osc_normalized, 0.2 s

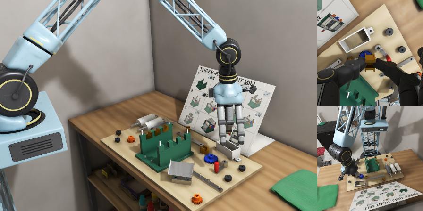R 734 -154 170, 1 -1 -100, -45 -89 0, 12, tips 0 -19 175, 30 99 175, 0 16 177, -30 99 175. Base. Camera 84 -971 720, 39 83 -41, 89 -45 -6

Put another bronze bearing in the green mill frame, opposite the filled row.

[-0.242, 0.225, 0.058, 0.010, -0.003, 0.371, 1.00, 0.000, 0.000, 0.000, 0.000, 0.000, 0.000, 0.000, 0.000, 0.000, 0.000, 0.000, 0.000, 0.000, 0.000, 0.000]
